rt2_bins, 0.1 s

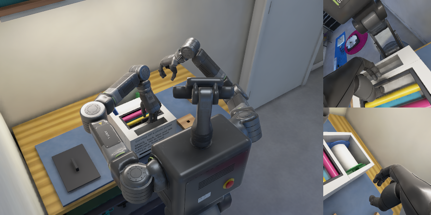R 546 -224 276, 2 -1 -100, 90 43 2, 32, tips 15 23 124, 24 71 126, 7 70 126, -10 40 66, -22 39 60. L 425 -34 195, 20 5 -98, 97 14 20, 22, tips 15 -28 124, 23 -66 125, 6 -64 125, -10 -41 61, -22 -40 55. Base. Camera -500 436 1222, 63 -37 -68, -52 -85 -1

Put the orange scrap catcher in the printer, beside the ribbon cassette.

0 128 128 128 128 128 128 170 128 128 128 128 128 128 128 128 128 128 128 128 128 128 128 128 129 136 128 128 130 200 128 128 128 128 128 128 128 128 128 128 128 128 128 128 129 128 128 128
